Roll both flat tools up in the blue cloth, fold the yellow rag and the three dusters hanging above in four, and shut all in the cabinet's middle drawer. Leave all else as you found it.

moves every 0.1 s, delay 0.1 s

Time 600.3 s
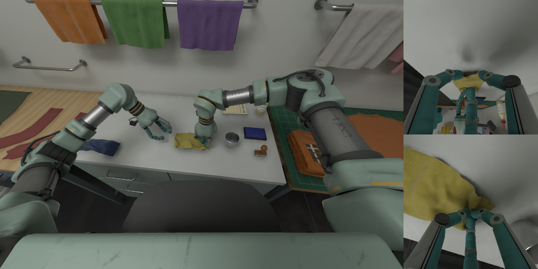C552 R508636341500600500599500484001t500491647i506505647m493504647e572553322 L458627349553584493466529590034t500525647i522488646m478488647e391591293 E500552

L488497502
L494498500500500497500
hold
hold
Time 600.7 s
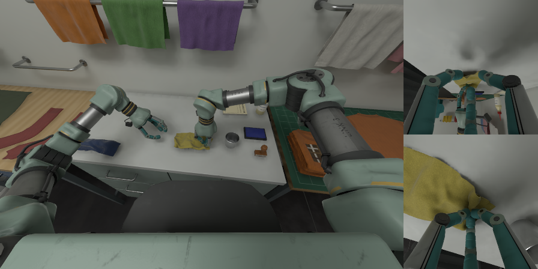C553 R504637342500600500599500485001t500491647i506505647m493504647e568554323 L451628350558581494467531589034t500525647i522488646m478488647e386593291 E500552

hold
R499494499
R497487499
R495477499
R493469498
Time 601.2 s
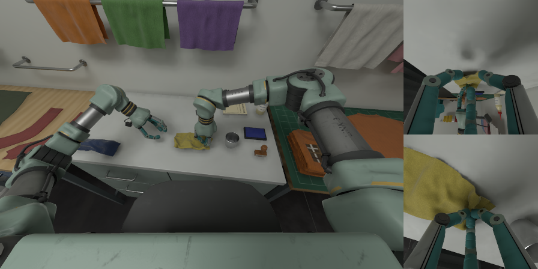C552 R507634341500600500599500484001t500491647i506505647m493504647e571551322 L455627350558581493468531589034t500525647i522488646m478488647e390591291 E500552

R493463497
R493460497
R495460497
R497460496
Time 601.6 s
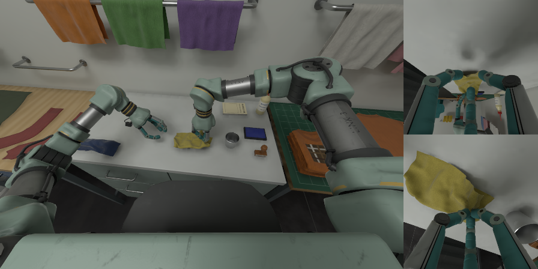C553 R501624341500600500599500485001t500491647i506505647m493504647e566545323 L451628350558581494467531589034t500525647i522488646m478488647e386593290 E500552

R499460496
R501460495
R503460495
R504461494
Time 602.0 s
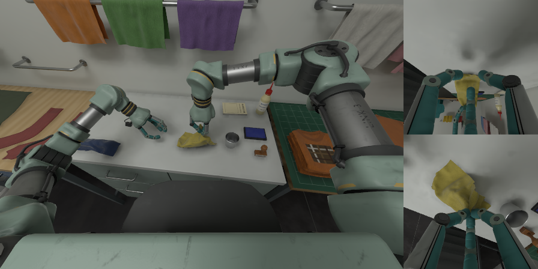C553 R500611340500600500599500485001t500491647i506505647m493504647e567536322 L451628350558581494467531589034t500525647i522488646m478488647e386593290 E500552

R506461493
R508461492
R510462492
R510464492
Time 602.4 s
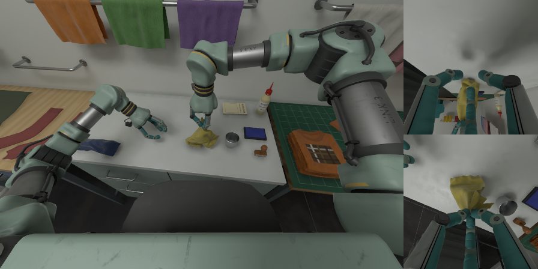C553 R502599339500600500599500485001t500491647i506505647m493504647e570528319 L451628350558581494467531589034t500525647i522488646m478488647e386593291 E500552

R509471493
R507478494
R505487496
hold
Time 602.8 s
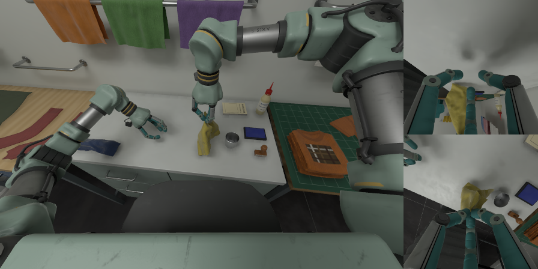C552 R508589336500600500599500484001t500491647i506505647m493504647e576522316 L455627350558581493468531589034t500525647i522488646m478488647e390591292 E500552

hold
hold
hold
hold
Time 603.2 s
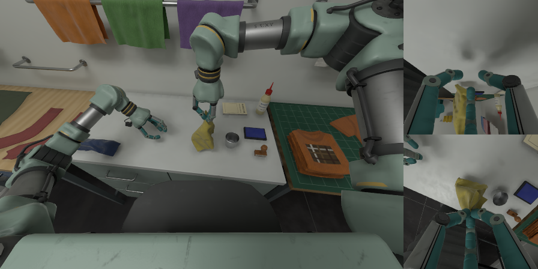C552 R508588336500600500599500484001t500491647i506505647m493504647e576521316 L455627350558581493468531589034t500525647i522488646m478488647e390591292 E500552

hold
hold
hold
hold
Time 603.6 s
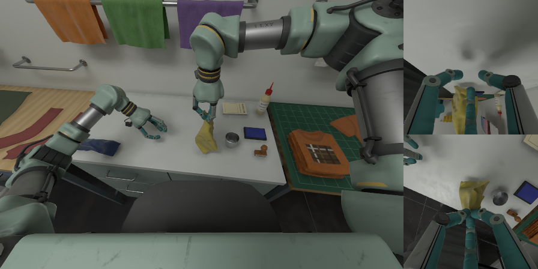C552 R508588336500600500599500484001t500491647i506505647m493504647e576521316 L455627350558581493468531589034t500525647i522488646m478488647e390591292 E500552

hold
hold
hold
hold
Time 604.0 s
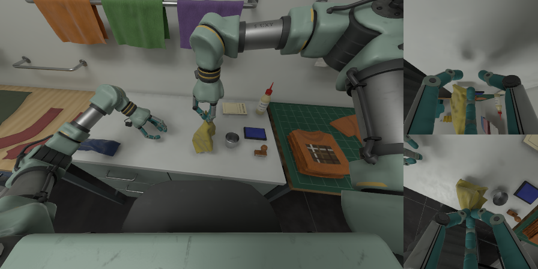C552 R508588336500600500599500484001t500491647i506505647m493504647e576521316 L455627350558581493468531589034t500525647i522488646m478488647e390591291 E500552

hold
hold
hold
hold
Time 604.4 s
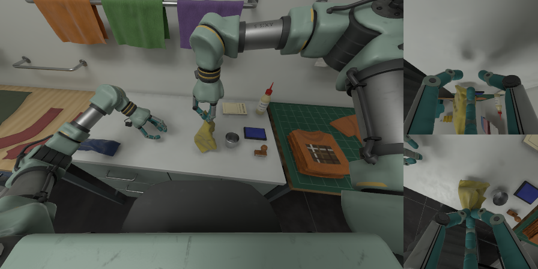C552 R508588336500600500599500484001t500491647i506505647m493504647e576521316 L455627350558581493468531589034t500525647i522488646m478488647e390591291 E500552

hold
hold
hold
hold
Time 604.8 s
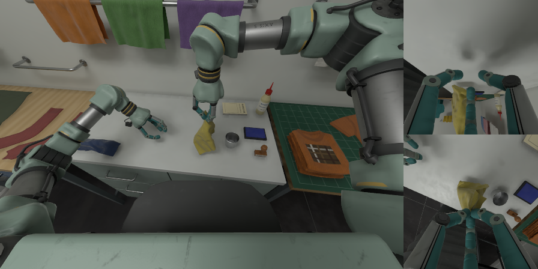C552 R508588336500600500599500484001t500491647i506505647m493504647e576521316 L455627350558581493468531589034t500525647i522488646m478488647e390591291 E500552

hold
hold
hold
hold
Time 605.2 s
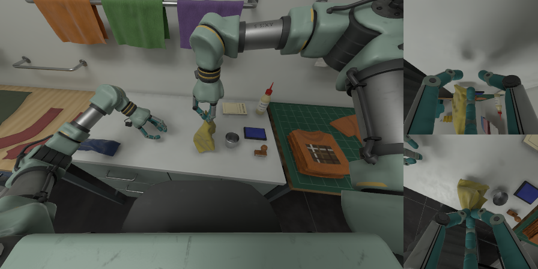C552 R508588336500600500599500484001t500491647i506505647m493504647e576521316 L455627350558581493468531589034t500525647i522488646m478488647e390591291 E500552

hold
hold
hold
hold
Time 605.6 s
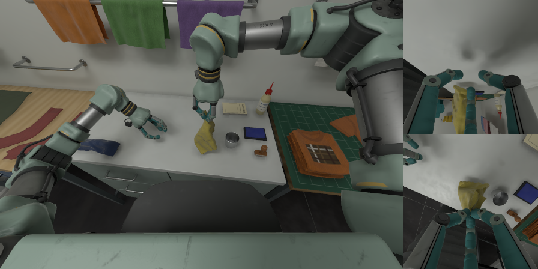C552 R508588336500600500599500484001t500491647i506505647m493504647e576521316 L455627350558581493468531589034t500525647i522488646m478488647e390591291 E500552

hold
hold
hold
hold
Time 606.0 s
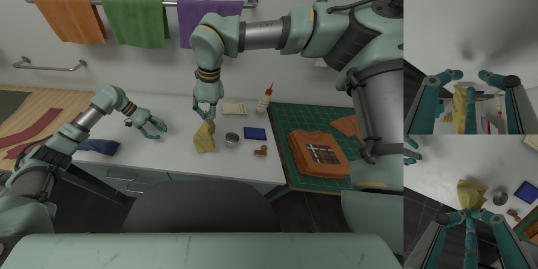C552 R508588336500600500599500484001t500491647i506505647m493504647e576521316 L455627350558581493468531589034t500525647i522488646m478488647e390591291 E500552

hold
hold
hold
hold
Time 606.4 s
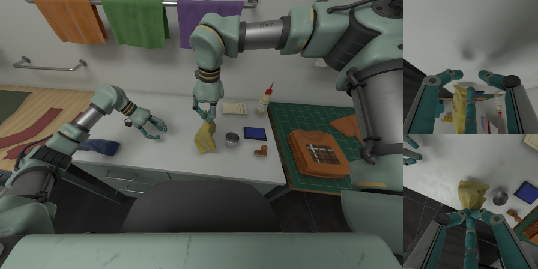C552 R508588336500600500599500484001t500491647i506505647m493504647e576521316 L455627350558581493468531589034t500525647i522488646m478488647e390591291 E500552

hold
hold
hold
hold
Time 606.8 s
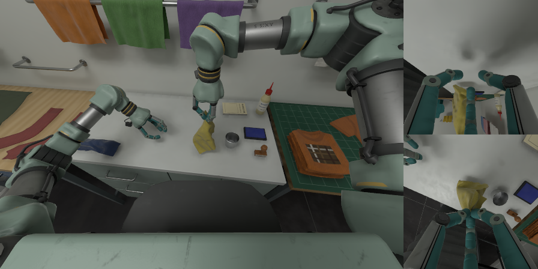C552 R508588336500600500599500484001t500491647i506505647m493504647e576521316 L455627350558581493468531589034t500525647i522488646m478488647e390591291 E500552

hold
hold
hold
hold
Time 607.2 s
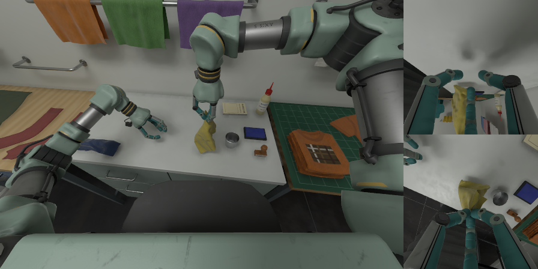C552 R508588336500600500599500484001t500491647i506505647m493504647e576521316 L455627350558581493468531589034t500525647i522488646m478488647e390591291 E500552

hold
hold
hold
hold
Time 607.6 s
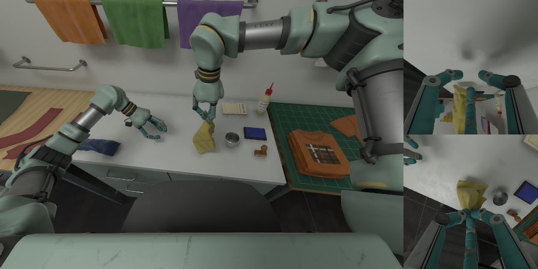C552 R508588336500600500599500484001t500491647i506505647m493504647e576521316 L455627350558581493468531589034t500525647i522488646m478488647e390591291 E500552

hold
hold
hold
hold
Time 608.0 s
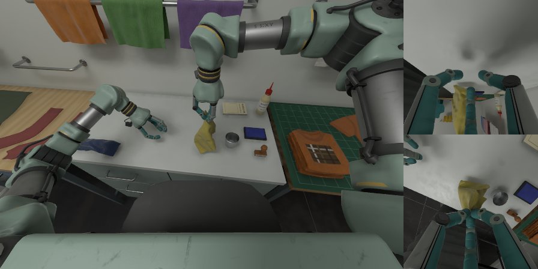C552 R508588336500600500599500484001t500491647i506505647m493504647e576521316 L455627350558581493468531589034t500525647i522488646m478488647e390591291 E500552

hold
hold
hold
hold
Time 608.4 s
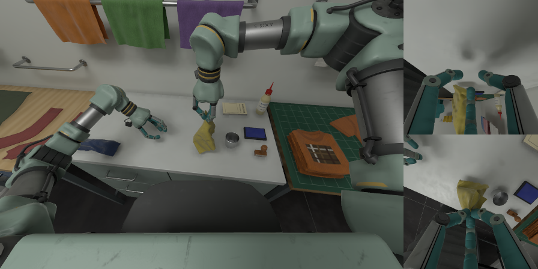C552 R508588336500600500599500484001t500491647i506505647m493504647e576521316 L455627350558581493468531589034t500525647i522488646m478488647e390591291 E500552

hold
hold
R500499498500502500500
R498499497500504500500 L500497499500500501500
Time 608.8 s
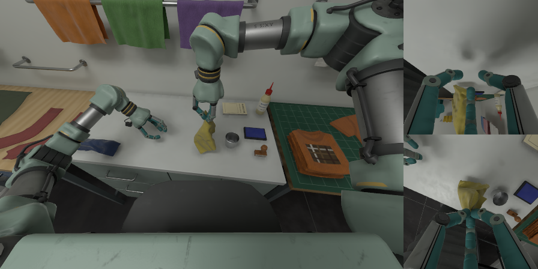C552 R508588336500600500599500484001t500491647i506505647m493504647e576521316 L455627350558581493468531589034t500525647i522488646m478488647e390591291 E500552

R496499495500509500500 L498495499501501503500
R493499493500513500500 L495493499501502504500
R491498491500517500500 L493492500502502506500
R489498490500520500500 L492491500502502507500
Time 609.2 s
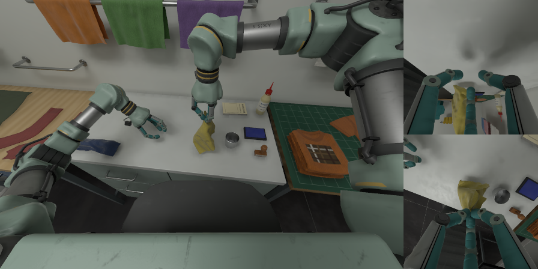C552 R507588335500600500597500474001t500491647i506505647m493504647e574522316 L454626350556583493468529590034t500525647i522488646m478488647e389590292 E500552

R488498490500523500500 L492490500502502507500
R487499490500524500500e489506504 L492489500502503508500
R488499490500525500500e488509505 L492488500502503508500
R488499490500525500500e489507504 L491488500502503508500
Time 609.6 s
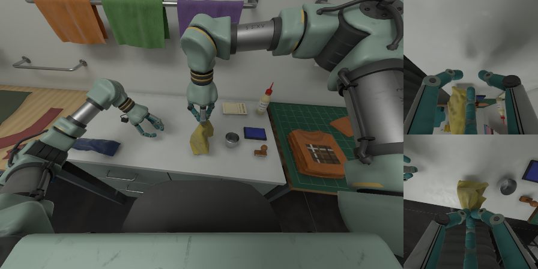C553 R499589333500600500589500455001t500491647i506505647m493504647e568523318 L447625350550586494467525591034t500525647i522488646m478488647e385588292 E500552

R489499490500525500500 L491488499502503508500
R489499491501524500500 L491488499502503507500
R489499492501524500500 L491488500503503508500
R490499492500525500500 L491488500503502508500
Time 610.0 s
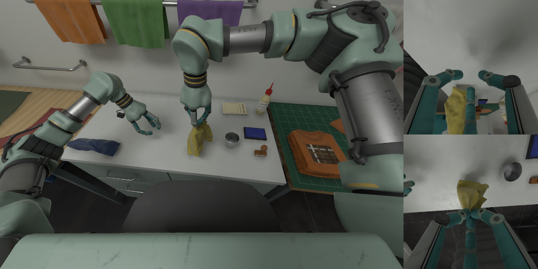C553 R494589330500600500571500430001t500491646i506504647m493504647e563525319 L443621351541591495468520593034t500525647i522488646m478488647e384583294 E500552

R491499493500525500500 L490488500503503508500
R492499494500525501500 L490488500502503508500
R492499494500525501500 L490488500502503507500
R492499495500525500500 L491487500503503507500
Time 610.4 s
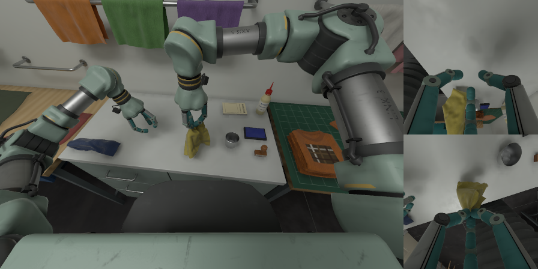C553 R491589328500600500549500413001t500491646i507504647m493505647e561526320 L439618351533594496470514594034t500525647i522488646m478488647e383579295 E500552

R492500495500525500500 L491487499504504506500
R492500495500524500500 L490487498504504506500
R493500495500525500500m521487485 L490487498504505506500
R493500495500525500500 L490486498504504506500
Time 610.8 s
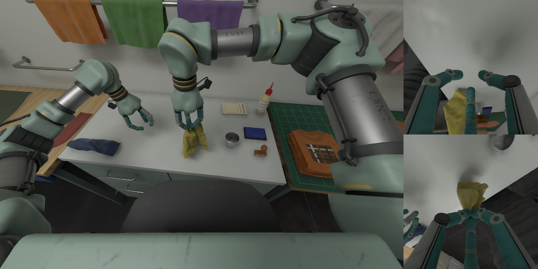C553 R489590327500600500526500403001t500491646i507504647m493505647e559527320 L436615351527596499472509596034t500525647i522488646m478488647e382576295 E500552

R494501495500525500500 L490487497504505507500
R494502496500525500500 L490486497504504507500
R494502496500524500500 L489487497504504506500
R495502497500524500500 L489487497504504506500
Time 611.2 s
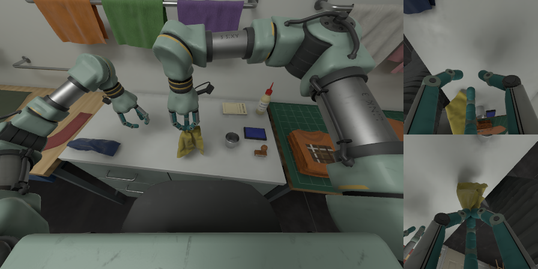C553 R486590326500600500495500400000t500491646i507504647m493505647e556529321 L432610351519598502477502597034t500525647i522488646m478488647e381572294 E500552

R495501497500523500500 L490487497504504505500
R496501497500522500500 L491487497503504506500
R497501498501519500500 L492488497503504505500
R498501498501516500500 L494490497503503504500
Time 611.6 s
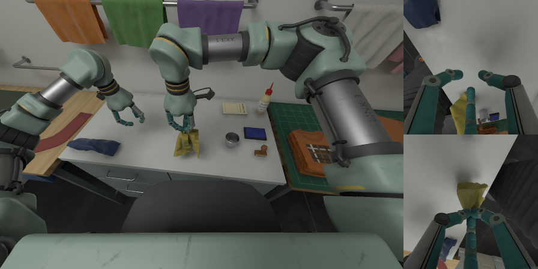C553 R484591325500600500470500405000t500491646i507504647m493505647e554531321 L428607351513599506482497598034t500525647i522488646m478488647e379569294 E500552

R499501499500512501500 L495492497502502503500
R499500498500509501500 L497494498501501502500
hold
R501499499
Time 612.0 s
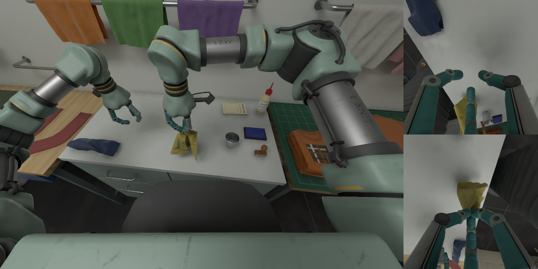C552 R484588327500600500457500410000t500491646i507504647m493505647e555528324 L427601353510599507484494599034t500525647i522488646m478488647e380564296 E500552

hold
hold
hold
hold
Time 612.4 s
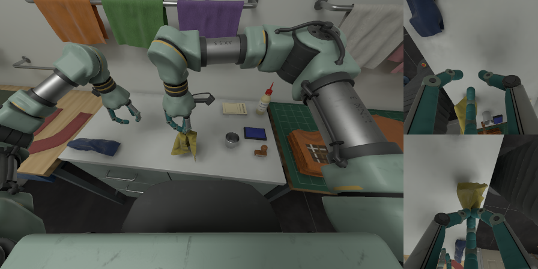C553 R483592325500600500456500410000t500491646i507504647m493505647e554532322 L426604350510599507484494599034t500525647i522488646m478488647e378568293 E500552

hold
hold
hold
R501499500
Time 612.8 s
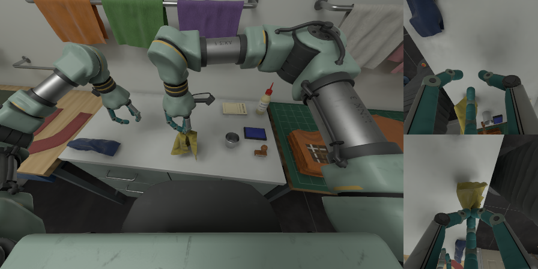C553 R483592325500600500456500410000t500491646i507504647m493505647e554532322 L426604350510599507484494599034t500525647i522488646m478488647e378568293 E500552

R501501502
R502503506
R502506509
R503508513
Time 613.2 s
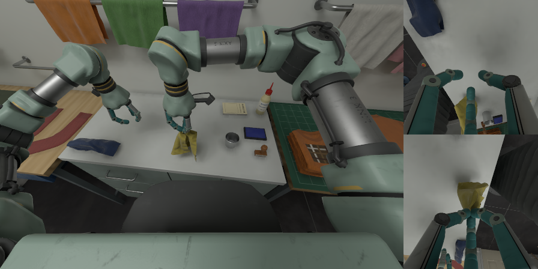C552 R485589328500600500456500410000t500491646i507504647m493505647e555529324 L427601353510599507484494599034t500525647i522488646m478488647e380564296 E500552

R503510515
R503512517
R503514518
R503515518
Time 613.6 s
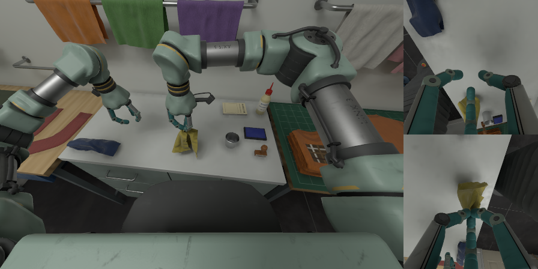C553 R484596331500600500456500410000t500491646i507504647m493505647e554534322 L426604350510599507484494599034t500525647i522488646m478488647e378568293 E500552

R503515518
R504515518
R504516518
R503516518
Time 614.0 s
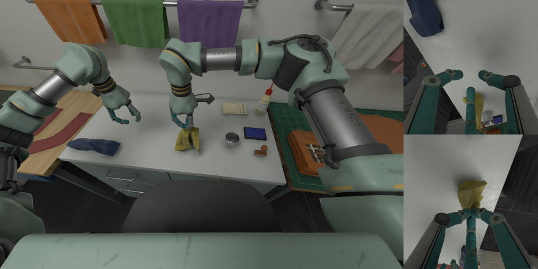C553 R485601337500600500456500410000t500491646i507504647m493505647e554538323 L426604350510599507484494599034t500525647i522488646m478488647e378568293 E500552

R503516518
R503517518
R503517518
R503517517
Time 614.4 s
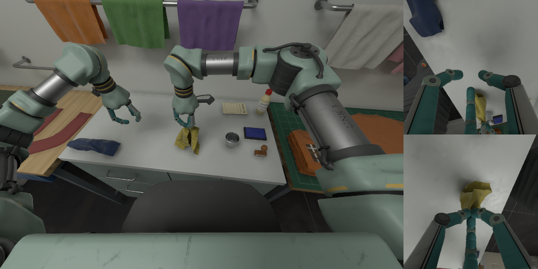C553 R485608344500600500456500410000t500491646i507504647m493505647e553542324 L426604350510599507484494599034t500525647i522488646m478488647e378568293 E500552

R503516517
R503517517
R503516518
R503517518
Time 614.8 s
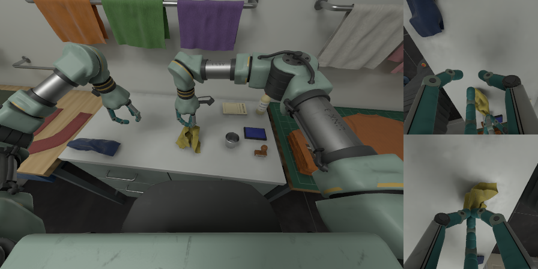C553 R486613350500600500456500410000t500491646i507504647m493505647e551546324 L426604350510599507484494599034t500525647i522488646m478488647e378568293 E500552

R503517517
R504517517
R503516517
R503516518
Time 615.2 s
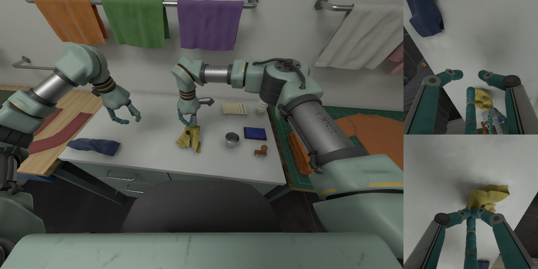C553 R487619356500600500456500410000t500491646i507504647m493505647e549550324 L426604350510599507484494599034t500525647i522488646m478488647e378568293 E500552

R503515518
R503515518
R504515519
R503514519
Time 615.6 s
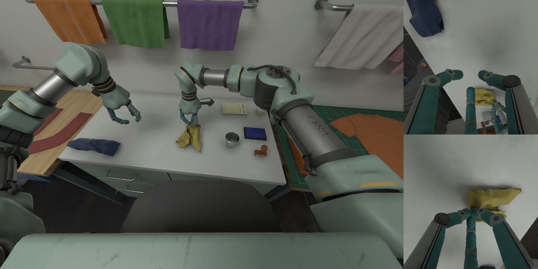C553 R487625362500600500456500410000t500491646i507504647m493505647e546554324 L426604350510599507484494599034t500525647i522488646m478488647e378568293 E500552

R504514519
R503513519
R503512519
R503510518
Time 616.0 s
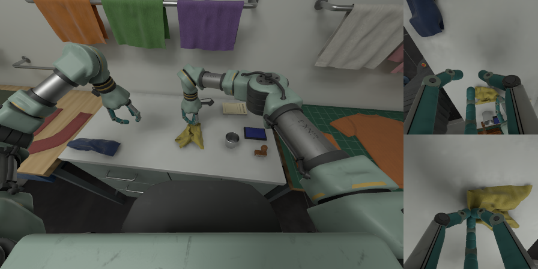C553 R488629368500600500456499410000t500491646i507504647m493505647e542557323 L426604350510599507484494599034t500525647i522488646m478488647e378568293 E500552

R503509516
R503507514
R503506511
R503504507
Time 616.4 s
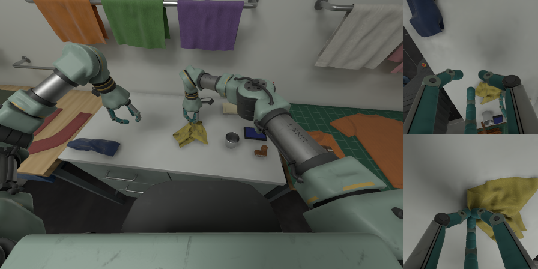C553 R489633375500600500456500410000t500491646i507504647m493505647e534561322 L426604350510599507484494599034t500525647i522488646m478488647e378568293 E500552

R503502504
R502500501
hold
hold
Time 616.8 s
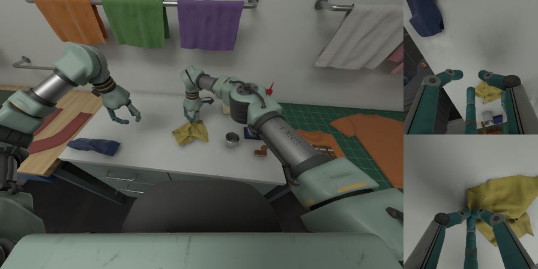C553 R489634377500600500456500410000t500491646i507504647m493505647e531563321 L426604350510599507484494599034t500525647i522488646m478488647e378568293 E500552

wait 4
R502498496
hold
hold
hold
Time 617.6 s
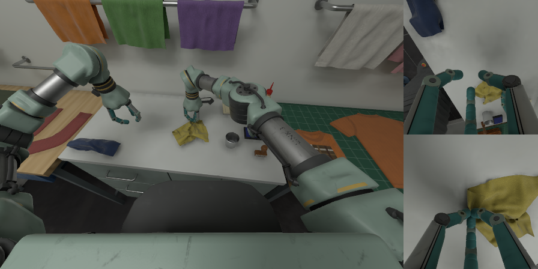C553 R489634377500600500456500410000t500491646i507504647m493505647e531562321 L426604350510599507484494599034t500525647i522488646m478488647e378568293 E500552

hold
L507502498501499499500
L515507499501498498500
L525513499501497497500
L532516499500495496500e515520510
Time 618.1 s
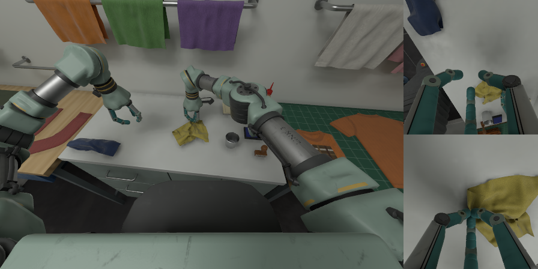C553 R489634377500600500456500410000t500491646i507504647m493505647e531562321 L428606350511599508483494598034t500525647i522488646m478488647e379569294 E500552

L536519499500495496500
L537519499500494495500
L537519499500494495500
L536519499500494495500
